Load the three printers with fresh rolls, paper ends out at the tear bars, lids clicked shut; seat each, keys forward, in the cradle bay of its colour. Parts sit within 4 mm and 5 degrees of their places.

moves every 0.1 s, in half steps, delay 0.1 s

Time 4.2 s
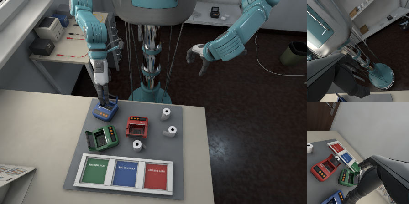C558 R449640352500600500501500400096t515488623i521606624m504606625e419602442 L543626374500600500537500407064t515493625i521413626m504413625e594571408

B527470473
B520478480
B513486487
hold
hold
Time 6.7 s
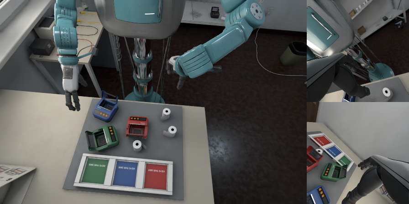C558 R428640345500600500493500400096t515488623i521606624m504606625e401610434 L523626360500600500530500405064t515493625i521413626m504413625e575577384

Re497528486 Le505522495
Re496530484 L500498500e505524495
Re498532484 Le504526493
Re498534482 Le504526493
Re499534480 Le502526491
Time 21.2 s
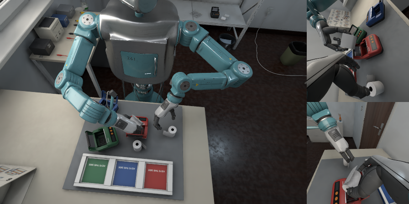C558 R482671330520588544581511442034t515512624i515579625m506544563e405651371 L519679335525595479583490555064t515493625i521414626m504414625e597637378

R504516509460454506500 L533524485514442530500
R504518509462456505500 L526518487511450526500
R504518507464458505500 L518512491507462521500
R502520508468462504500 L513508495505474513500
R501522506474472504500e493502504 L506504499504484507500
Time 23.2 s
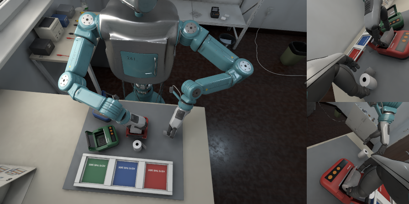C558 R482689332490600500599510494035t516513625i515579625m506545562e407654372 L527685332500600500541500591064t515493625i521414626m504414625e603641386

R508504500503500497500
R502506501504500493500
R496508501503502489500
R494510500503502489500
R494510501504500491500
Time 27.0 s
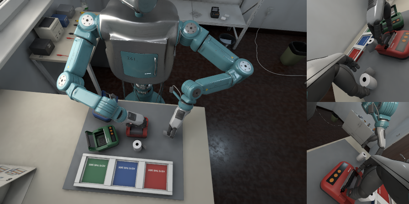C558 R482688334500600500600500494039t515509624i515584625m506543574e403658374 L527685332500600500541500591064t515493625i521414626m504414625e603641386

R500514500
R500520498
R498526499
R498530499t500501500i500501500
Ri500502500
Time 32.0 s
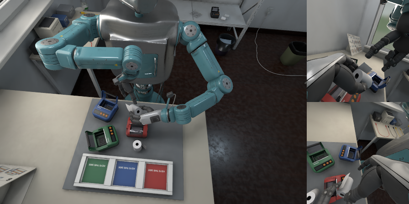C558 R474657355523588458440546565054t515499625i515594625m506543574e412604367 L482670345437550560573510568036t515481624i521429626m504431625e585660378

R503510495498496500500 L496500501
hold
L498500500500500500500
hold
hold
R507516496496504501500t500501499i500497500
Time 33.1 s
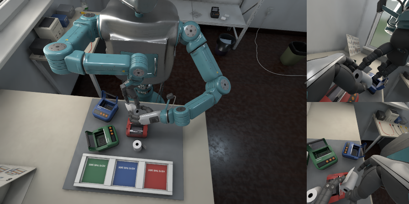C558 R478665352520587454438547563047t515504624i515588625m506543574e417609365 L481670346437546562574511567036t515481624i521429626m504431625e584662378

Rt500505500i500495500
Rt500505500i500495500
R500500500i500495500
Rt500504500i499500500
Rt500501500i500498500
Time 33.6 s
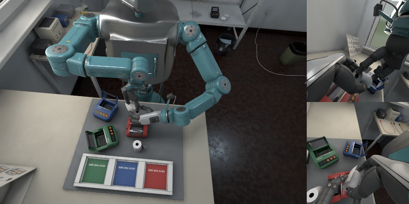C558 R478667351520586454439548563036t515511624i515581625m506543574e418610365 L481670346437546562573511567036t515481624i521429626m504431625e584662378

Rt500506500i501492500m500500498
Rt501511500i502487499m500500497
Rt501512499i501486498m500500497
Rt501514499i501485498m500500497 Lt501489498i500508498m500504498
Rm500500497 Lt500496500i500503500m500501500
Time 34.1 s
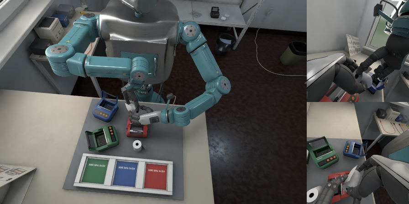C558 R478667351520586454439548563034t515512625i515579625m506543571e418610365 L481670346437546562573511567036t515481624i521429626m504431625e584662378

Rm500500497 L500500500t500501500i500499500m500499500
Rm500500497 L502498500t500501500i500499500m500498500
L501498498t500502500i500498500m500498500
R500498500t501514498m500500497 L503498495t500502500i500498500m500498500
R499496502 L507496494t500505500i500493500m500493500
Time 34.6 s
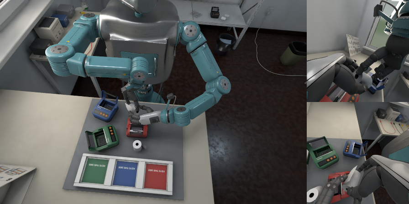C558 R478667351520586454439548563034t515512625i515579625m506543567e418610365 L481669345437546562574511567040t515483624i521427626m504429626e584662378

R496490507m500500497 L514490488t500510500i500489499m500487500
R489484513 L519488479t500510500i500488499m500486500
R470486520505496503500 L527486460t500506500i500493500
R449496527510490508500m500501499e461492508 L533490440495502495500t500501500i500497500
R429510530520482514500e453486512 L517510428478502479500
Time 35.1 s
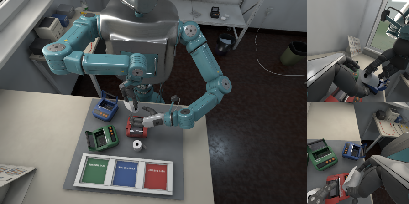C558 R475665353520587455437547563034t515512624i515579625m506543564e415609365 L486667340437546562573511567064t515493625i521414625m504415626e584660377

R413520532527476518500e446484515 L498530426460504463500
R407528531530470521500e451484516 L486542435450504455500
R407534531532468523500e460492514 L480544445447504451500
R418536529531472523500e469508508 L478542454446504449500
R434534523528474520500e481506505 L480538462447504451500
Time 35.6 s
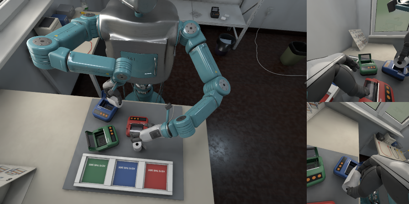C558 R453671363512597480418521554034t515512624i515579625m506544563e402605369 L487676322459581542579508561064t515493624i521414625m504413626e575650366

R451534516523478517500e496500501 L483530471453502458500
R466532511517484512500e504500499 L486522479460502465500
R483528506510490508500 L490516486470502472500
R493522504 L492510494479502481500
R498518500 L497508497487500489500
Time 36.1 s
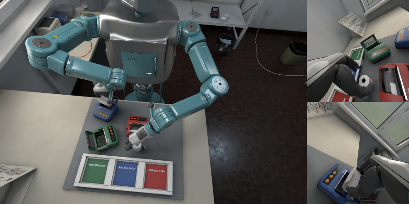C558 R440680367501600500408501540034t515512624i515579625m506544563e400607369 L484684313494600506583502556064t515493624i521414625m504413626e568642361

R500510500 L498502499492500494500
R502504500
L500500500
hold
hold
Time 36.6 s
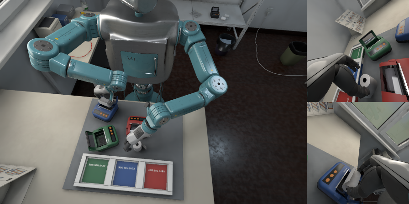C558 R440682368500600500408500540034t515512624i515579625m506544563e400609369 L483685313500600500583500556064t515493624i521414625m504413626e567642360

R497514503496500493500
R495526505492500485500
R495528503493500487500
R498522500
R500516500
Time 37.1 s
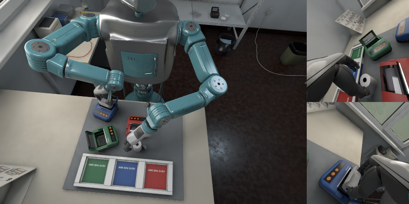C558 R439687368508600496409508540034t515512624i515579625m506544563e396611370 L483685312500600500583500556064t515493624i521414625m504413626e567642360

R500510500
R496506501
R495504503499500504500
R497506503498500509500
R502510500499500513500
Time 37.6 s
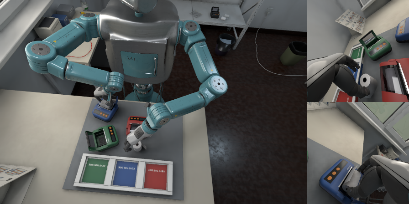C558 R439689368507600495409508540034t515512624i515579625m506544563e396613370 L483685312500600500583500556064t515493624i521414625m504413626e567642360

R505512497499502513500
R505510497500502510500
R503508497499500504500
R501506498
R500504500
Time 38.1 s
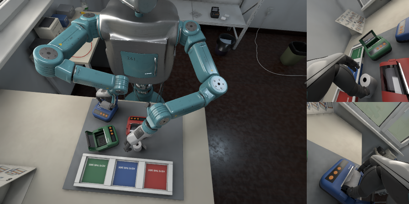C558 R439692368498600495409500540034t515512624i515579625m506544563e402615367 L484685312500600500583500556064t515493624i521414625m504413626e567642360

hold
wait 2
R500498500t500507499i500493499
Rt501500500i500499500
R500496500t500499500i500501500
R500494500502500500500t500499500i500502500
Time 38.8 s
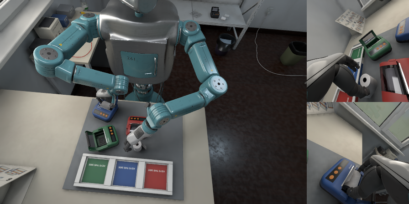C558 R439692368498600494408501540036t515511624i515580625m506544563e402615367 L483685312500600500583500556064t515493624i521414625m504413626e567642360

R500488498508500498500t499498500i500502500
R501480498512500497500t500497500i500503500
R502460501t500498500i500503500m500499504e493476506
R504442509m500499507e498458509
R511436528t500501500m500498507
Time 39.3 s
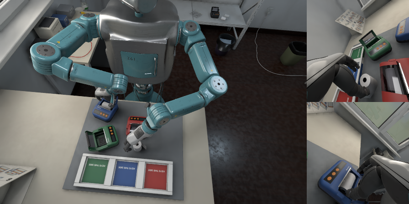C558 R440686368500600500408500540040t515508624i515584625m506544565e401612368 L483685312500600500583500556064t515493624i521414625m504413626e567642360

R519442545m500500506
R525460558m500501505
R528480561
R523508550502500500500
R515530533m500500501e522512490
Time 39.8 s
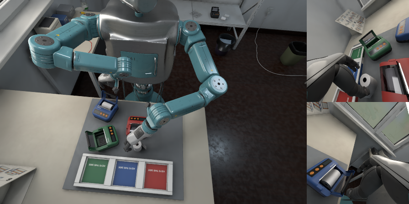C558 R445675381500600499408500540040t515509624i515584625m506544574e404604369 L483685312500600500583500556064t515493624i521414625m504413626e567642360

R507542519
R503544505
R494534485
R485520467
R478508452
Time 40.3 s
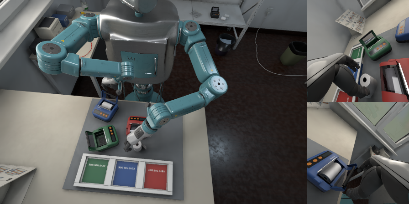C558 R446685382500600500408500540040t515509624i515584625m506544574e407610367 L484685312500600500583500556064t515493624i521414625m504413626e567642360

R476504444
R476506444e481494507
R477508448e487496505
R481508457e486506503
R486508470e494506501
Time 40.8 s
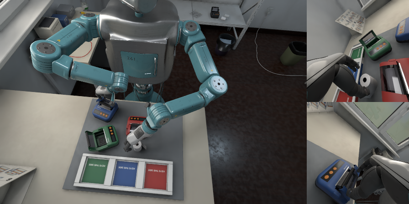C558 R440686368500600501408500540040t515509624i515584625m506544574e402610368 L484685312500600500583500556064t515493624i521414625m504413626e567642360

R494512483e496508499
R499512494e501510498
R500514500e500510498
R500514500e506504499
R500518502e501510498
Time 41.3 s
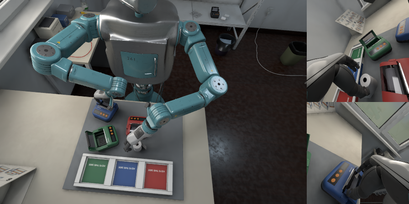C558 R438689365500600500408500540040t515509624i515584625m506544574e401612368 L484685312500600500583500556064t515493624i521414625m504413626e567642360

R500522502e505512497
R500526502e505512497
R500526502e507512496
R499514502e501510498
R499496502
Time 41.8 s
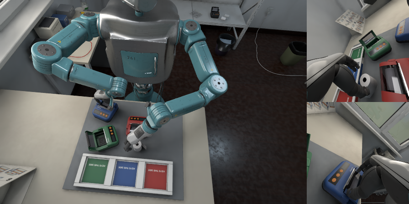C558 R438690365500600500408500540040t515510624i515585625m506544574e401612368 L484685313500600500583501556064t515493624i521414625m504413626e567642361

R500466502
R500440502
R500442502 L500498502
R500460500
R500480498
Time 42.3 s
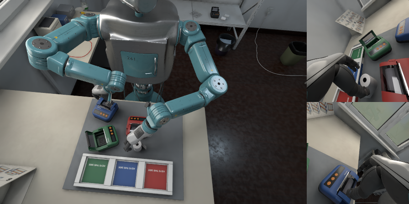C558 R438679365500600500408500540040t515509624i515584625m506544574e399608369 L483685313500600500583500556064t515493624i521414625m504413626e567642360

hold
hold
R500500500
L500504500t500497500i500502500m500503500
L502518501t500495500i500505500m500505500
L502532501502500500500m500505500
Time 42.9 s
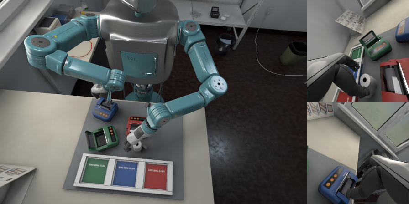C558 R438678365500600500408500540040t515509624i515584625m506544574e399606370 L483685312500600500583500556063t515492625i521414625m504414626e567642360

L502542501t500496500i500505500m500505500
L500542500t500496500i500505500m500505500
L500534500t500496500i500505500m500505500
L500520500t500496500i500505500m500506500
L500510500t500496500i500505500m500506500
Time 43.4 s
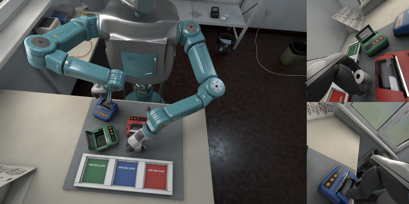C558 R438678365500600500408500540040t515509624i515584625m506544574e399606370 L484694313500600501583500556049t515486625i521422626m504422626e567647362

L500504500t500496500i500505500m500506500
Lt500496500i500505500m500506500
Lt500496500i500505500m500506500
Lt500500499i500503500m500500499
Lt500494499i500503499m500502499
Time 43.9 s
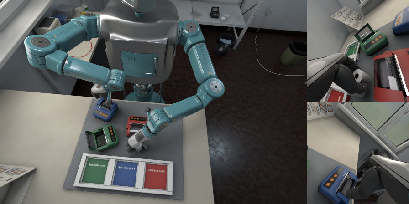C558 R438678365500600500408500540040t515509624i515584625m506544574e399606370 L484696313500600501583500556038t515482625i521429626m504430626e566647362

R498500500t500497500i500503500 Lt501488498i500505498m500503498
R490494502496504501500t500492500i500508500 L500496500t501487498i500506498m500504499
R478488501490510500500t500490500i500510500 L500492500t501490499i499505499e501490498
R467482502480526501500e465476523 L500490500e503488497
R461478501469542499500e458474529 L500492500
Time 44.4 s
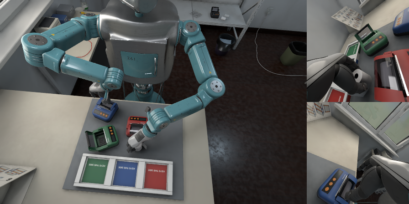C558 R435676365500600495411502545052t515501624i515593625m506544574e396605371 L484695313500600501583500556036t515481624i521429625m504429625e567647362

R462478497461554499500t500499500e456476531 L500490500i500505499
R466478494457562500500e460478531 L498484500
R473478490457566500500e468476529 L498478500
R478478485457568500500 L496474501
R481480482460570498500 L492472502498502499500
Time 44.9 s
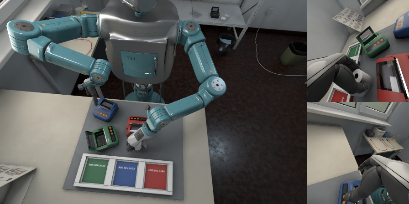C558 R426670362488592462445526580055t515499624i515595625m506544574e386598379 L484691313500600500583500556036t515481624i521429625m504429625e567644361

R486478479462570497500 L486466501493504498500t500490498i500506499
R490478476462570495500e490482517 L481466505488506495500t500488498i500507499m500505499
R491476471464572495500e492480516 L477468508484508492500t500487498i499508499
R495476470468574494500 L471468509479512489500
R496474468469574493500 L465468509476514487500
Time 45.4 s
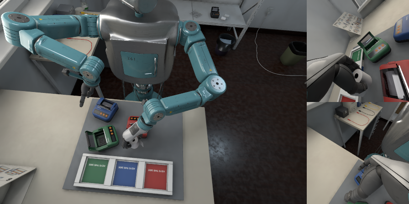C558 R422663355460576449503556582055t515499624i515595625m506544574e382594384 L479682314504599490586501552036t515480624i521430626m504429626e565640359

R498474466471574493500 L463470509474516486500i500508498
R499472461471574491500e505486505 L462472512472516486500
R500472459473574490500e509482504 L462472512472516486500
R502470458475574490500e509486502 L464474511472516486500
R504470458478576487500e508490500 L463474509469518485500
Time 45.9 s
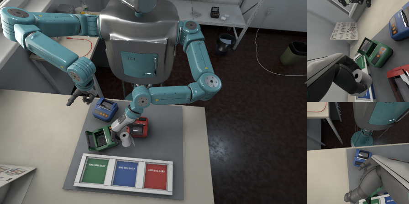C558 R420656346436569467554571545055t515499624i515595625m506544574e382591385 L470674315514593465592501538036t515480624i521430625m504430626e557635356

R505468455480576486500e512488499 L463476509469518485500
R507468453480576486500e516488496 L464476511472516486500
R508466451482576486500e517490494 L466478511472516486500
R508464449484576485500e519490493 L467480508472516486500
R508466449486576485500e521490493 L469482510472516486500t501491499i499504499m501504499
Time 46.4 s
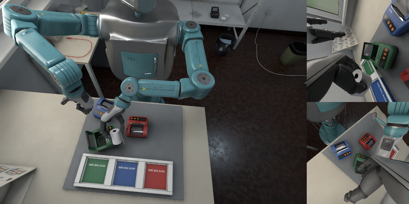C558 R422647335434575503574565484055t515499624i515595625m506544574e386588385 L460668317518577439597496524036t515481624i521430625m504430626e548629355

R510466448485576483500e522492490 L471484509472516486500
R513464445487576483500e526492489 L473484509474514486500
R515462445489576482500e530494486 L477486506476514487500t500491498i500505499
R519462444491576482500e535496483 L483488504479512489500
R524464440493576481500e544500479 L485494506481510490500
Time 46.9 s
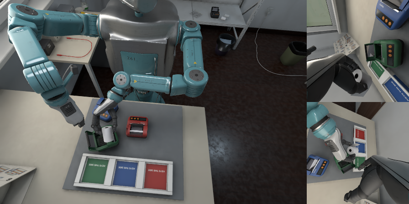C558 R426638322461586534552551431055t515499624i515595625m506544574e393586382 L453663318517558420599489512036t515481624i521429625m504429626e541625355

R534464436493572481500e555504474 L486494503484510492500
R547470433496558483500e574514465 L490496502488508495500
R559476432497544486500e599526457 L494496501491506496500
R568506452498528492500e583528469 L497496503491506496500
R572550482498512499500 L496498501493504496500
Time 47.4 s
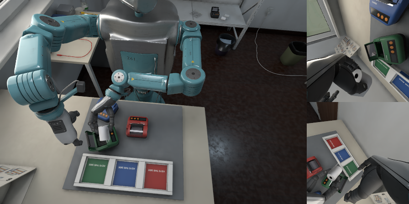C558 R440630305496590543515543411055t515499624i515595625m506544574e411589373 L450661318514547413598484507036t515481624i521429625m504429626e538624355

R555570505498504500500 L496498501495502497500
R530568519 L496500501495502497500
R509552520e460508504
R502536518 L500498500498502499500
R500522510 L500498500
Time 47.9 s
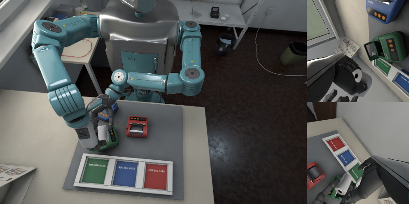C558 R450646308497591542512542410055t515499624i515595625m506544574e412593371 L450661319513543410598481505036t515481624i521429625m504429626e537624355

hold
hold
R500502502t500501500
R501516506502498500500t500505500i500495500
R500530510504496499500
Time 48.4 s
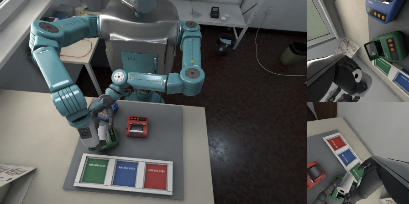C558 R450648309497591542512542410054t515500624i515594625m506544574e409593372 L450660319513542410598481505036t515481624i521429625m504429626e538623355

R501536514t500505500i500495500
R500534516504498499500t500505500i500495500
R499526515t500505500i500495500
R498518509t500505500i500495500
R499510504t500505500i500495500
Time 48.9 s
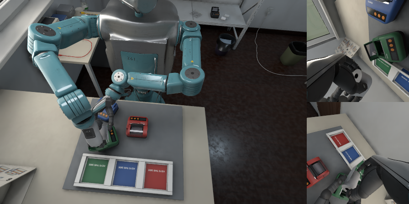C558 R450656312497589545515545412042t515507624i515586625m506544574e406596371 L450660319513542410598481505036t515481624i521429625m504429626e538623355

Rt500504500i500495500
Rt500504500i500495500
Rt500503500i500499500
Rt500499500i500499500
Rt501505500i501494500m500500499
Rt501510499i501488499m500500497
Rt500513499i501486499
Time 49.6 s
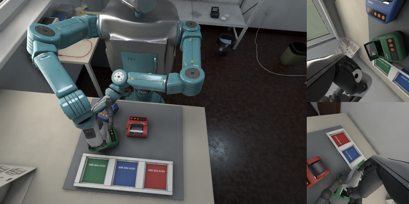C558 R450657313497589545515545412035t515512624i515581626m506544574e405596371 L450660319513542410598481505036t515481624i521429625m504429626e538623355

Rt500512499m500500497 Lt501493499i500504499m500503499
Rt500514499i501485498m500500497 Lt500498500i500501500m500501500
Rm500500497 L500500502t500501500i500499500m500499500
Rm500500497 L499498502t500501500i500499500m500499500
L499498504t500502500i500498500m500498500
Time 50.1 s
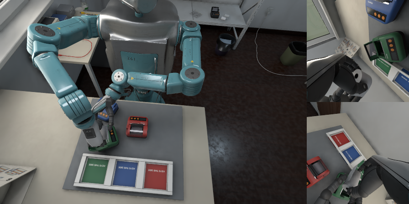C558 R450657313497589545515545412034t515513625i515579625m506544569e405596371 L450660319513542410598481505039t515482624i522428625m504428626e538623355

R500498498t501514498m500500497 L500496506t500502500i500497500m500497500
R500496498 L499496511t500505500i500493500m500493500
R501492498m500500497 L498492517t500510500i500488500m500488499
R499490496 L499488529t500509500i500489500m500489499
R495492495496500499500 L513486550503496503500
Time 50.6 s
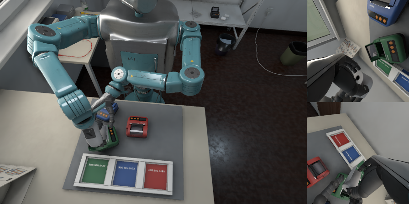C558 R450656312497589545515545412034t515513624i515579625m506544565e406596371 L449659322513542410598481505056t515489624i522418626m504418626e537623355

R489496499491496498500m500501498 L527492566506488509500t500502500e504496499
R483512506487492497500 L542504553516470523500
R477530514481490497500e447488526 L554514534525452535500
R474542521474488496500 L556520519531444542500
R474548527472486495500 L554520511531442542500
